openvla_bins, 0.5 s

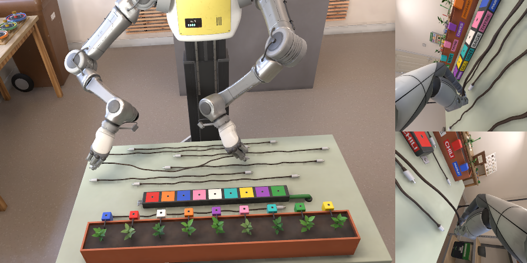R -386 124 1285, -53 64 55, -5 62 -78, 0, tips 16 39 136, 18 62 137, 7 48 68, -11 47 60. L 175 97 1313, 62 58 52, -7 -62 78, 1, tips 16 -36 134, 17 -58 136, 7 -48 68, -11 -47 60. Base. Camera 995, -6 -76 -65

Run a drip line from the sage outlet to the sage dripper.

166 140 52 121 179 75 0 129 135 124 129 121 124 128 128 128 128 128 128 128 136 81 119 77 181 0 128 128 128 128 128 128 128 128 128 128 128 128 128 128 128
